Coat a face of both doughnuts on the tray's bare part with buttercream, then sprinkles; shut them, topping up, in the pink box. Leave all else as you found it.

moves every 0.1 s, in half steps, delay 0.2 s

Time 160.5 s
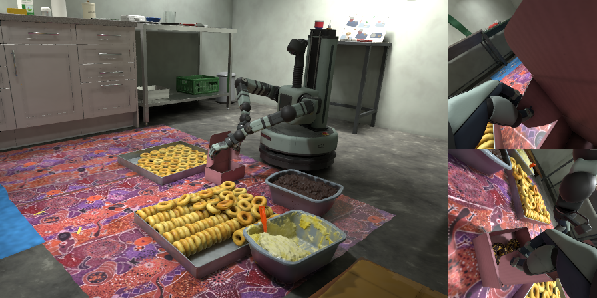C519 R527669760485599500469496405000t514533605i518543606m503543604r490545601e531579839 L488668724462591517585526547000t514467604i519456605m504458604r489452601e590600713

R487502484494534504500 L515502512520474493500
R493506485498530506500 L514508508522480500500
R506514485505518510500 L517516496524490511500t499491497i497511495m500501499
R516522485510508512500 L521524484524496522500
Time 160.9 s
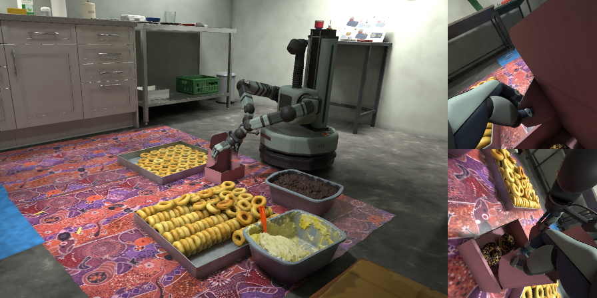C519 R524670756483599502446492416000t514532605i518543606m503542604r490545601e535581832 L491668726462590523574514565000t515467604i519456605m504458605r489452601e589600713

R520524486514504514500 L520524480524500526500t499492497i498513494
R519528488514504514500e533536453 L519526479524502528500
R518528487511504515500e527548463 L517528479522502527500
R514524490508502512500e520544471 L515524484517500523500
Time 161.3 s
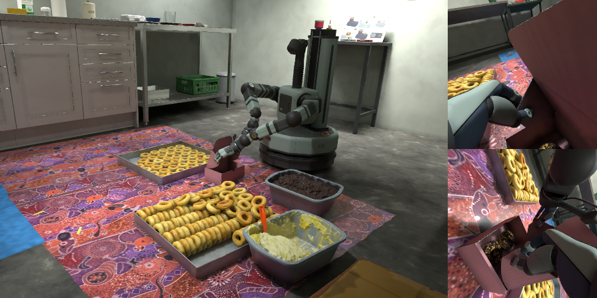C519 R527674754475596511441494419000t514533604i518543606m503543604r490545601e541585821 L494673724449577538570512570000t514467604i517456605m504458604r489452601e597606708

R508512497504502506500e510526485 L509512493510500514500
hold
R500498500500500500500
hold
